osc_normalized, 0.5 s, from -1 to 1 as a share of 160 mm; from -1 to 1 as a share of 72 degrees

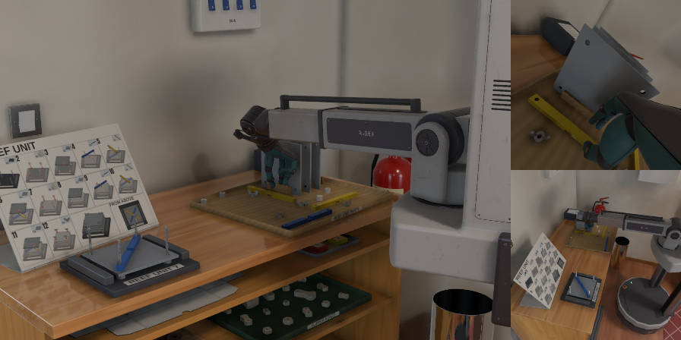R 628 -386 59, 0 2 -100, -32 -95 -2, 28, tips 15 26 122, 24 69 123, 7 69 123, -8 31 78, -19 33 70. Base. Camera -214 1448 627, 43 -87 -25, -90 -45 -1

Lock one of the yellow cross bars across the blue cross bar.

[-0.001, -0.014, -0.034, 0.000, 0.001, -0.006, 0.38, 0.000, 0.000, 0.000, 0.000, 0.000, 0.000, 0.000, 0.000, 0.000, 0.000, 0.000, 0.000, 0.000, 0.000, 0.000, 0.000, 0.000, 0.000]
